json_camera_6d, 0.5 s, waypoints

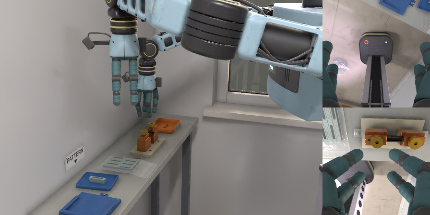R -49 12 1477, -1 95 30, 29 -29 91, 33, tips 19 -25 131, 19 25 131, -19 25 131, -19 -25 131. L -82 -37 967, 0 95 30, -8 -30 95, 112, tips 19 66 131, 19 -66 131, -19 -66 131, -19 66 131. Base. Camera 618, 1 -95 -30
{"right": {"position": [-0.049, 0.012, 1.477], "rotation": [-0.957, -0.093, 0.274, 0.290, -0.288, 0.913], "gripper": 0.033, "thumb": [0.019, -0.025, 0.131], "index": [0.019, 0.025, 0.131], "middle": [-0.019, 0.025, 0.131], "ring": [-0.019, -0.025, 0.131]}, "left": {"position": [-0.082, -0.037, 0.967], "rotation": [-0.997, 0.020, -0.077, -0.080, -0.301, 0.950], "gripper": 0.112, "thumb": [0.019, 0.066, 0.131], "index": [0.019, -0.066, 0.131], "middle": [-0.019, -0.066, 0.131], "ring": [-0.019, 0.066, 0.131]}, "base": [0.000, 0.000, 0.000]}

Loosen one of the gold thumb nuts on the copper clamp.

{"right": {"position": [-0.048, 0.075, 1.487], "rotation": [-0.694, -0.217, 0.687, 0.720, -0.207, 0.662], "gripper": 0.033, "thumb": [0.019, -0.024, 0.131], "index": [0.019, 0.025, 0.131], "middle": [-0.019, 0.025, 0.131], "ring": [-0.019, -0.025, 0.131]}, "left": {"position": [-0.082, -0.037, 0.967], "rotation": [-0.997, 0.021, -0.077, -0.080, -0.302, 0.950], "gripper": 0.112, "thumb": [0.019, 0.066, 0.131], "index": [0.019, -0.066, 0.131], "middle": [-0.019, -0.066, 0.131], "ring": [-0.019, 0.066, 0.131]}, "base": [0.000, 0.000, 0.000]}
